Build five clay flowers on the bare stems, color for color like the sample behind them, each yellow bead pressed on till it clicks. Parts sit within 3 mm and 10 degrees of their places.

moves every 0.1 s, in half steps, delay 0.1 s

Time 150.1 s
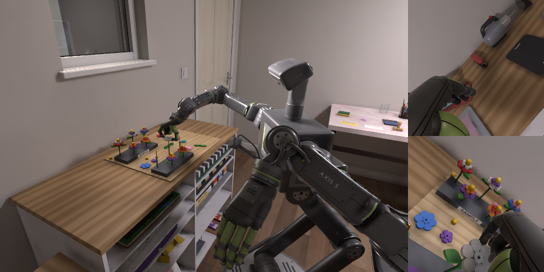C523 R457622528497600500413497549025t516520606i516575608m506545563r490543556l478542550e525575579 L518596346500600500571500570096t515512623i521394624m504394625r487393622l472396602e594586333

R501508501
hold
hold
hold
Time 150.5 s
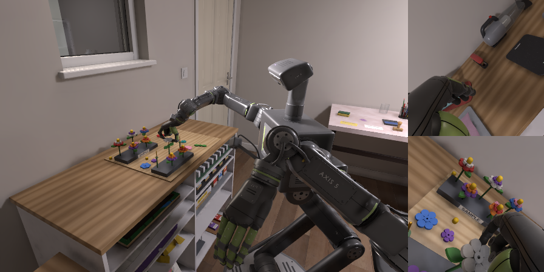C523 R457623528497600500413497549025t516520606i516575608m506545563r490543556l478542550e525575579 L518596346500600500571500570096t515512623i521394624m504394625r487393622l472396602e594586333

R501506501t501508499i502491496
R501514501i502490496
R501518501
R501518501t501509498i501491497
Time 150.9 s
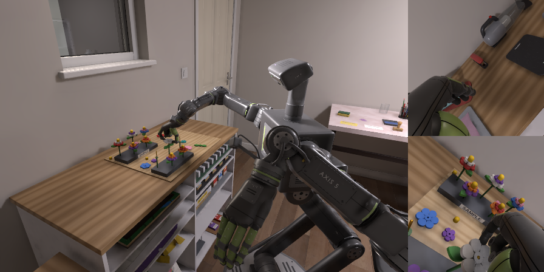C523 R457625528497600500413497549025t516519607i517574607m506545563r490543556l478542550e524576579 L518596346500600500571500570096t515512623i521394624m504394625r487393622l472396602e594586333

R501516501
R501510501t500507499i500493498
R501504501t500502500i500498500
Rt499499500i500501500
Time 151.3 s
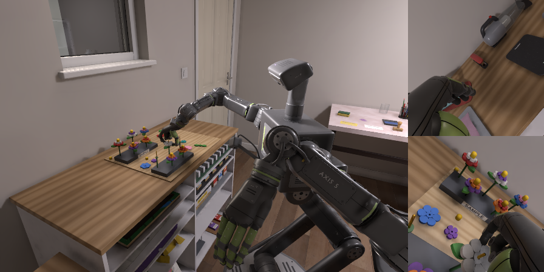C523 R457629528497600500413497549025t516519607i516574607m506545563r490543556l478542550e524578579 L518596346500600500571500570096t515512623i521394624m504394625r487393622l472396602e594586333

Rt498497501i500503500
hold
hold
Rt501500500m500500501r500499501l500500501
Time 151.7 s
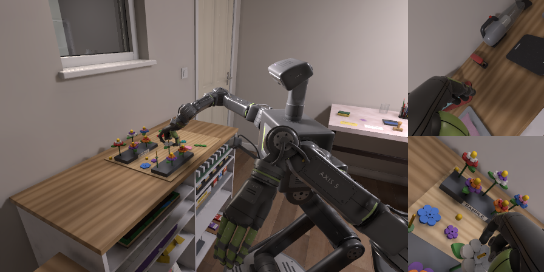C523 R457629528497600500413497549029t515516608i516577607m506545563r490543556l478542550e524578579 L518596346500600500571500570096t515512623i521394624m504394625r487393622l472396602e594586333

Ri500501500m500499505r500498504l500498504
Rt501500499m500498507l501497504
Rm500499507r500499506l500499504
Rm500500506l500500502
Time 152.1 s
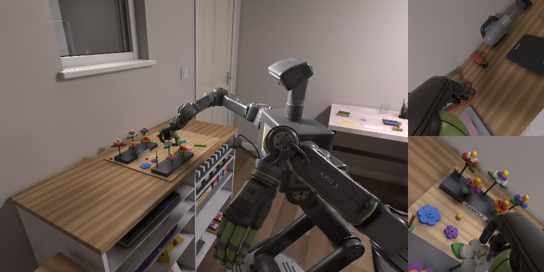C523 R457629528497600500413497549029t516516607i516578607m506543569r490541560l478539554e524578579 L518596346500600500571500570096t515512623i521394624m504394625r487393622l472396602e594586333

Rr500500504l500500502
hold
Ri499500501r500500502l501500502
R501490501m500500501
R503480503500502500500t501505499i501495500r500499502l501500503
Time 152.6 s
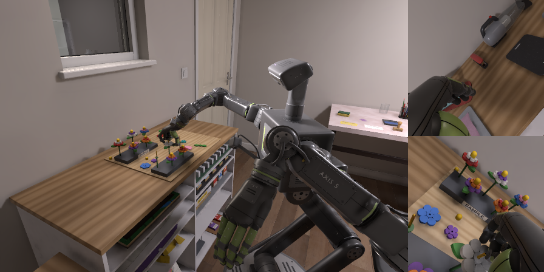C523 R457629528497600500413497549029t516516607i516578607m506543573r490541564l478539557e524578579 L518596346500600500571500570096t515512623i521394624m504394625r487393622l472396602e594586333

R509466511500506500500t501506500i500498500r500499501
R518456522500512500500t500504499i500496499m500500499r500500499l500499500
R532462539500522500500t500503500i500495500m500501500r499500500l500499500e523482513
R544476552501530499500r500500501
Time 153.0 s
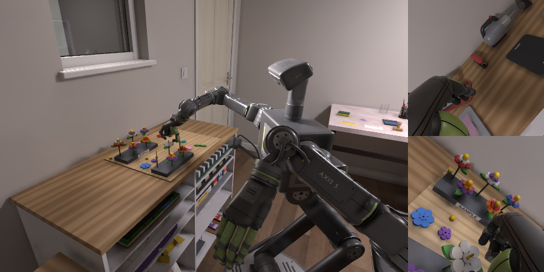C523 R459622530497600501415497553023t516521606i516575607m506543574r490540566l479539559e526576580 L518596346500600500571500570096t515512623i521394624m504394625r487393622l472396602e594586333

R550490558500534497500i501495500m500500501r500500501l500500501
R551498562500536497500t501501500i501496500
R550508563500536497500t501503500i500497500
R551514562500536500500t501503500
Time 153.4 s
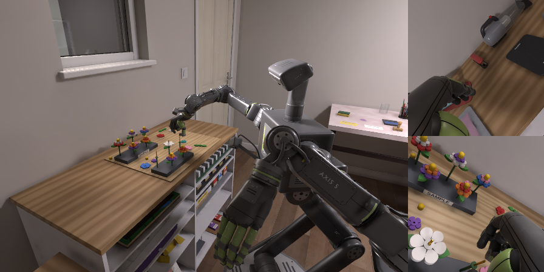C523 R469619542498600501430498572018t517523606i517568607m506544575r490540566l479539560e533575585 L518596346500600500571500570096t515512623i521394624m504394625r487393622l472396602e594587333

R551520562501536499500t500501500i500499500l500500499
R551522562500536497500t500504498i501495498m500500498r500500498l500501498
R551528562500536497500t500501500i500498500m500500499r500500499l500500499
R551532562500536497500t500504499i500496499m500500498r500500498l501500499
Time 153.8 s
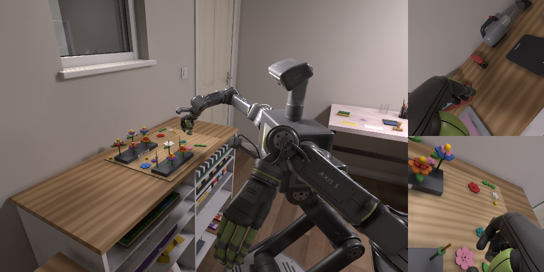C523 R480623555499600501452498588013t517526606i518566607m506543574r490540566l478539559e541580591 L518596347500600500571500570096t515512623i521394624m504394625r487393622l472396602e594587333

R549538562499538499500t500500501i499502501m500500501r500500501l501500501
R549544562500538500500
R549552559501534499500l500500501
R546560554500530497500t500499500
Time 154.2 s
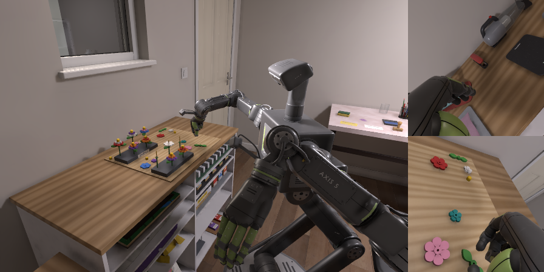C523 R490632568500600501478499597011t517528606i517565607m506543574r490540566l479539559e551585596 L518596347500600500571500570096t515512623i521394624m504394625r487393622l472396602e594587333

R532560541499524499500
R521554528500516500500
R512540514500508500500
R506526505500504500500
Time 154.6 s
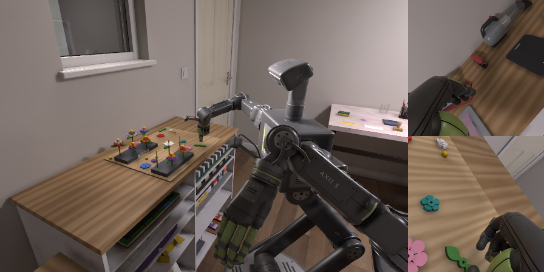C523 R498644577500600501495499600012t517528606i517566608m506543574r490540566l479539559e559590598 L518596347500600500571500570096t515512623i521394624m504394625r487393622l472396602e594587333

hold
R499502499
hold
hold
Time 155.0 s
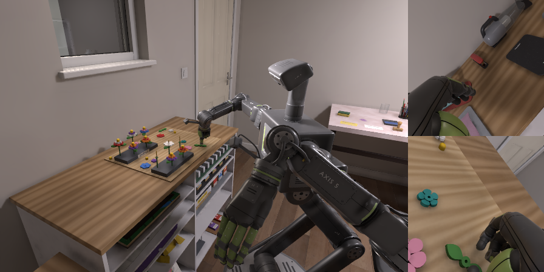C523 R499648578500600501497499600012t517527606i517566608m506543574r490540566l479539559e559590598 L518596347500600500571500570096t515512623i521394624m504394625r487393622l472396602e594587333

hold
hold
hold
R499498499
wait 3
R500508500
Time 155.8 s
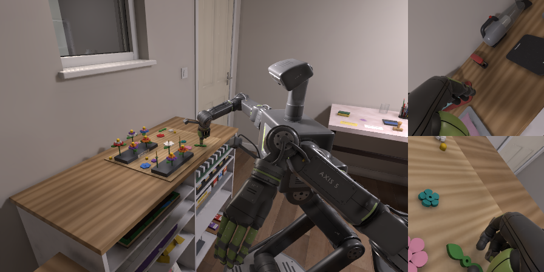C523 R498648578500600501497499600012t517527606i517566608m506543574r490540566l479539559e559590598 L518596347500600500571500570096t515512623i521394624m504394625r487393622l472396602e594587333

R500516500
R500522500
R500524500
R501520501
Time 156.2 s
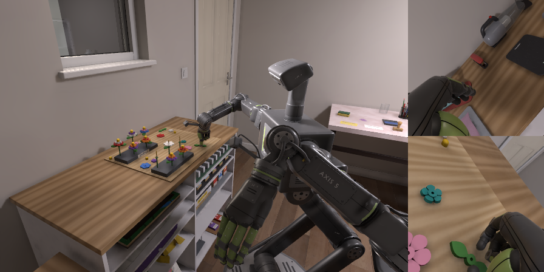C523 R498652578500600501497499600012t517527606i517566608m506543574r490540566l479539559e558590598 L518596347500600500571500570096t515512623i521394624m504394625r487393622l472396602e594587333

R501514501
R500510500
R500506500
Ri500501500
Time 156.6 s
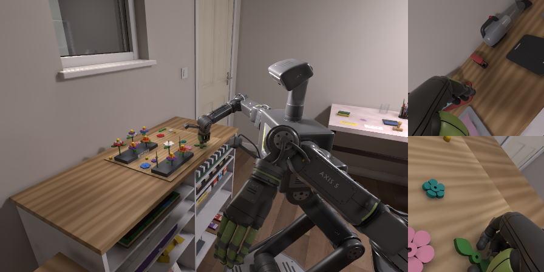C523 R498655578500600501497499600012t517527606i517566607m506543574r490540566l479539559e558591598 L518596347500600500571500570096t515512623i521394624m504394625r487393622l472396602e594587333

Rt500505500i500496501
hold
Ri500496501
Ri500495500
Rt500501500
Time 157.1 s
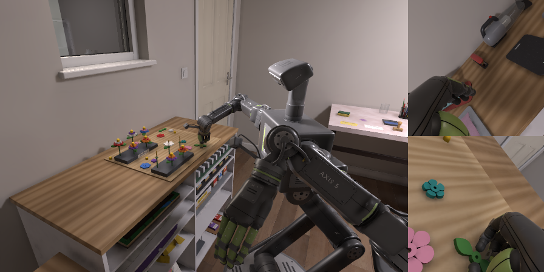C523 R498655578500600501497499600006t517532606i518563608m506543574r490540566l479539559e558591598 L518596347500600500571500570096t515512623i521394624m504394625r487393622l472396602e594587333

Rt500502500i500495500
Rt500501500i500500501
Rt500500499i500499499m500500499r500500499l500500499
Rt501502498i501497498m500500497r500500497l500500497
Rl501500497
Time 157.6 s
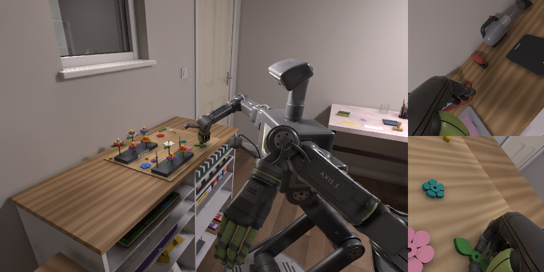C523 R498655578500600501497499600004t517533606i518560607m506543573r490540565l479539559e558591598 L518596347500600500571500570096t515512623i521394624m504394625r487393622l472396602e594587333

Rt500503499m500500497r500500497
Ri500497500m500500497r500500497l501501498
Rm500500497l500500498
Rm500500497r500500497l500500498
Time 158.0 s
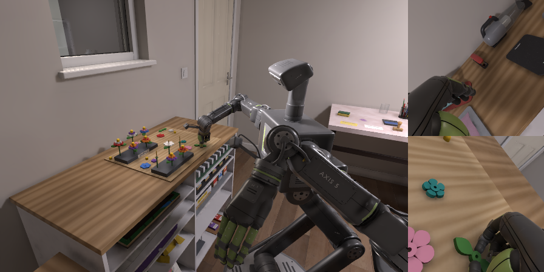C523 R498655578500600501497499600003t517534606i519559607m506543569r490540562l479540555e558591598 L518596347500600500571500570096t515512623i521394624m504394625r487393622l472396602e594587333

R500492500t501503499i501496499m500500497l500500498
R499482499
R494462495500494500500m500501498r500501499l500501499
R488448489500486500500t500502499i500498499m500501500
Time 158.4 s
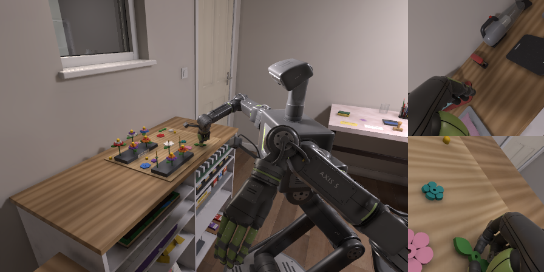C523 R498652578501600501496499600003t518534606i519559608m506543566r490540559l479540553e558591598 L518596347500600500571500570096t515512623i521394624m504394625r487393622l472396602e594587333

R480440481500476500500r500502500l500501501
R474442475500468500500m500500502l500500501
R471446473500464500500r499500501
R469452471500464500500e490484496
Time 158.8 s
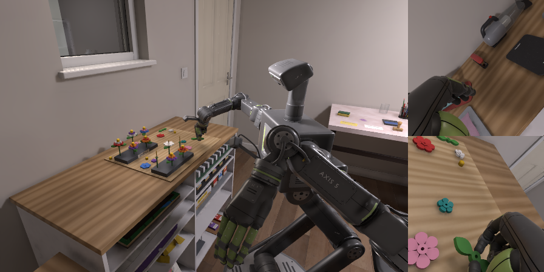C523 R494640573501600501477499597003t518534606i518559608m506544567r490542559l478540554e557589598 L518596347500600500571500570096t515512623i521394624m504394625r487393622l472396602e594587333

R469456471500464500500 Le500500500
R468460473500462500500
R469464474500462500500e493490496
R469462471500464500500e491482497
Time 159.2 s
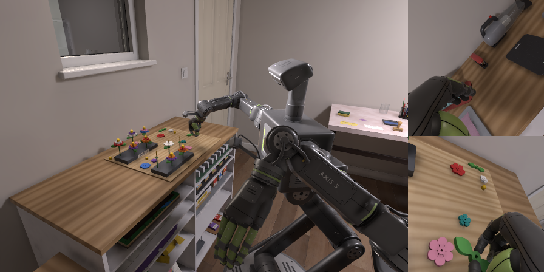C523 R487631567501600501452500588003t518534606i518559608m506544567r490541560l478540554e555587597 L518596347500600500571500570096t515512623i521394624m504394625r487393622l472396602e594587333

R469466471500464500500
R471470473500464500500
R471472473499464501500
R471476473499464501500
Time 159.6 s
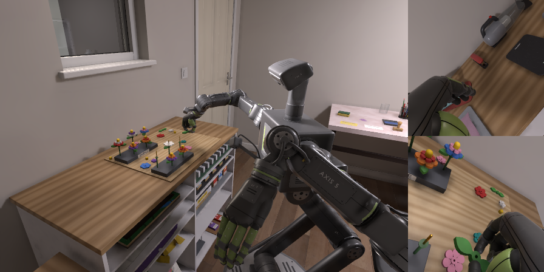C523 R480624561501600501430500571003t518534606i518559608m506544567r490541560l478540554e553584596 L518596347500600500571500570096t515512623i521394624m504394625r487393622l472396602e594586333

R471478473500464503500
R471482473500464500500
R471488473500464500500
R472496474499466501500
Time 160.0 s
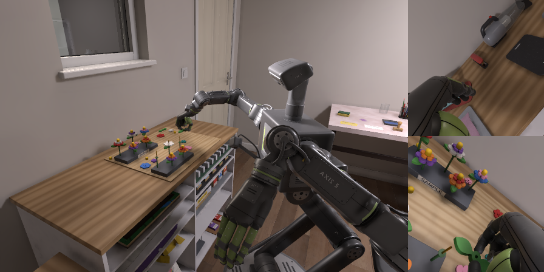C523 R473620554501600501412500547003t518534606i518559608m506544567r490541560l478540554e550583595 L518596347500600500571500570096t515512623i521394624m504394625r487393622l472396602e594586333

R477508478499470501500
R482520484500478500500
R491524492500488500500
R499520499
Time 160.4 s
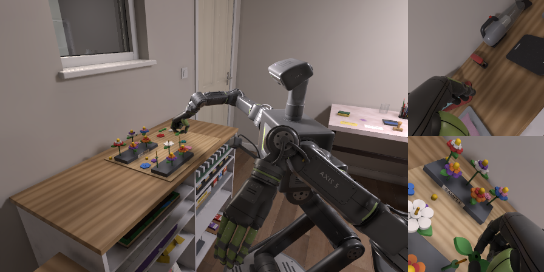C523 R469623551500600501405500532003t518534606i518559608m506544567r490541560l478540554e549583595 L518596347500600500571500570096t515512623i521394624m504394625r487393622l472396602e594586333

R501510501
Rt499501500i500497499m500500501r500500501l501500501
R500500500
hold
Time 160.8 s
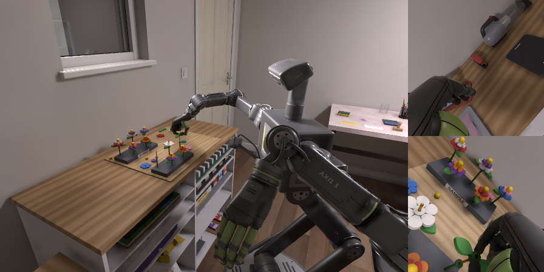C523 R469625551500600501405500531003t517533606i518559608m506544568r490541560l479540555e549584595 L518596347500600500571500570096t515512623i521394624m504394625r487393622l472396602e594586333

hold
R501500501501500501500
R501502501503500503500
R500504500503500503500
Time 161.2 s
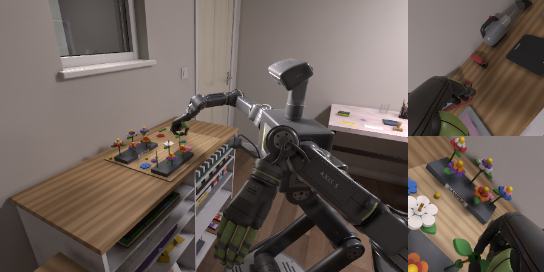C523 R469625551500600502405499531003t517533607i518559608m506544568r490541561l479540555e549584595 L518596347500600500571500570096t515512623i521394624m504394625r487393622l472396602e594586333

R500504500
R500506500
R501506501
R501504501
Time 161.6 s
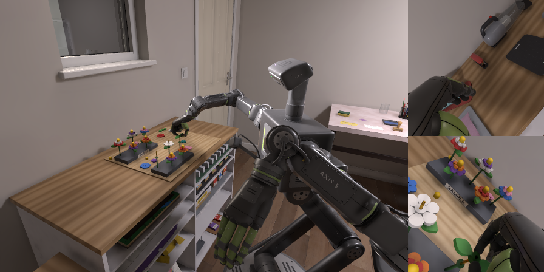C523 R469627551499600503405498531003t517533607i518559608m506544568r490541561l479540555e549584595 L518596347500600500571500570096t515512623i521394624m504394625r487393622l472396602e594586333

hold
hold
hold
R500506500t501503499i501496498m500500499r500500499l500500499
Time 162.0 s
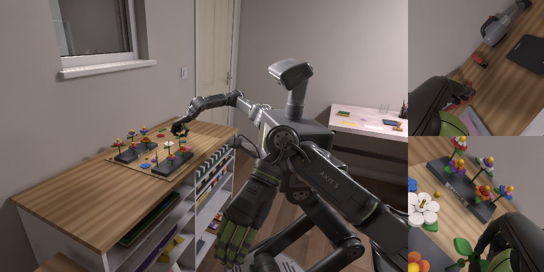C523 R469627551499600503405498531003t517533607i518559608m506544568r490541561l479540555e549584595 L518596347500600500571500570096t515512623i521394624m504394625r487393622l472396602e594586333

R500514500t501504498m500500498r500501498
R501520501i501495497m500500497l500501498
R501522501i501495498r500501498
R501520501m500501498r500501498l500501498
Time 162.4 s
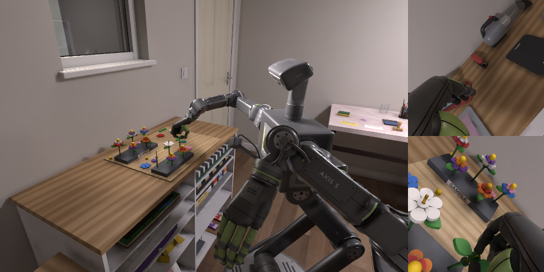C523 R469631551499600503405498531003t517533606i519558607m506544565r490542559l478541553e549585595 L518596347500600500571500570096t515512623i521394624m504394625r487393622l472396602e594586333

R500518500
R500514500
R500508500t500503499i500497498
Rt500501500i500499500
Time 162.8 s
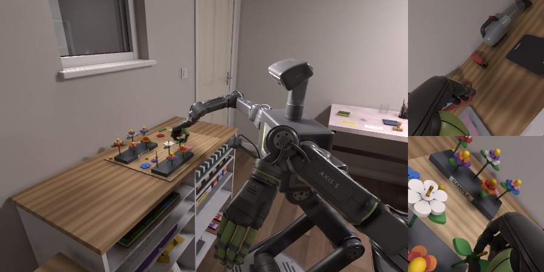C523 R469634551499600503405498531003t518533606i519558608m506545564r490543557l478542552e549586595 L518596347500600500571500570096t515512623i521394624m504394625r487393622l472396602e594586333

R501500501t500499500i500501500
Rt500497500i500503500
Rt500495500i500505500
Ri500504500
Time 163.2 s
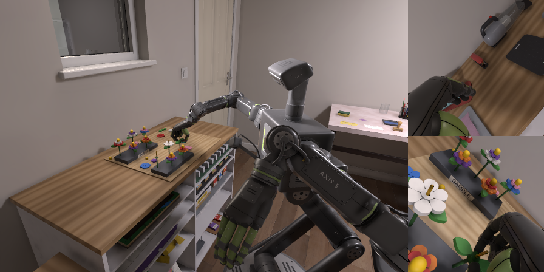C523 R469635551499600503405498531007t517531607i518560608m506545564r490543557l478542552e549586595 L518596347500600500571500570096t515512623i521394624m504394625r487393622l472396602e594586333

Rt500499500i499504500m500499504r500500502l501498502
Rm500499507r500500504l500499503
Rm500499507r500498506l501498504
Rm500500505r500499504l501499505
